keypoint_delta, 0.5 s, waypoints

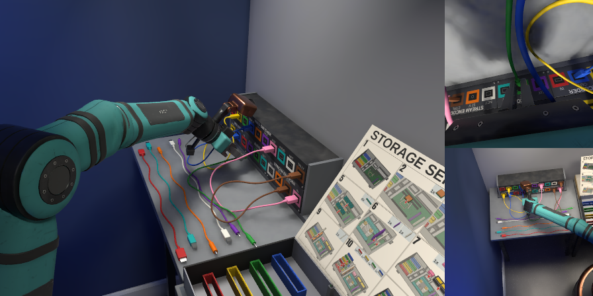R 65 579 1007, 66 70 26, -36 0 93, 9. Camera 641, 1 48 88, 100 -2 0

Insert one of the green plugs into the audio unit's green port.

R516502507496499508503499491
